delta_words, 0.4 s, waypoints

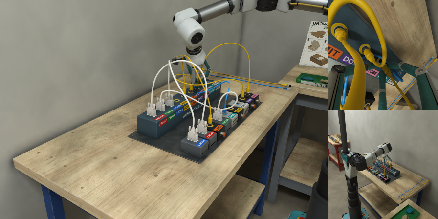R 151 423 1229, 18 83 54, 29 -56 77, 18, tips 0 -19 200, 13 10 203, -9 3 200. Base. Camera 532, 0 41 91, 100 0 0

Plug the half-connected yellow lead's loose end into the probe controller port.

R right 1 down 4 tipaway 0 close 15t500500500i491498497m508499498 B500500500
